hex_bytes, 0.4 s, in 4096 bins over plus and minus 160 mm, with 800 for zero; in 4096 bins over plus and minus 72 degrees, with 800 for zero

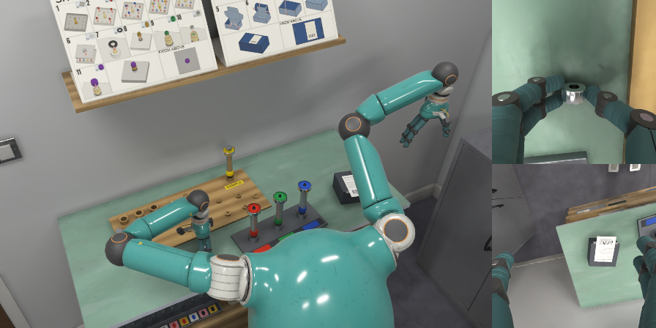R 568 970 1204, 0 100 0, -97 0 -26, 126, tips 0 -75 146, 12 74 147, -12 74 147. L -164 1354 1071, 0 100 0, -32 0 95, 22, tips 0 21 146, 12 -18 147, -12 -19 147. Base. Camera 1376, -1 67 74, 100 1 0

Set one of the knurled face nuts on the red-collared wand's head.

8008008008008008000008008008008008008008008008008038067AA8067CA800F7E8007B57EA80081A7EC8008427F3800800800
